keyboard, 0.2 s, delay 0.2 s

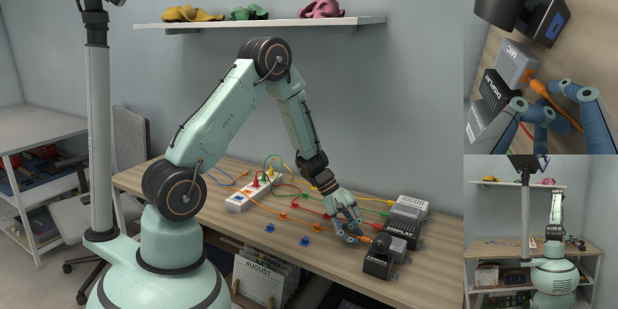R 355 588 805, 52 77 -38, -61 64 46, 31, tips 0 28 103, 19 11 147, -18 10 147. Base. Camera 622, -1 37 93, 100 3 0

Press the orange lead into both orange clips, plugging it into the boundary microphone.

> x27 index -5 -3 -2 middle 5 -2 -2
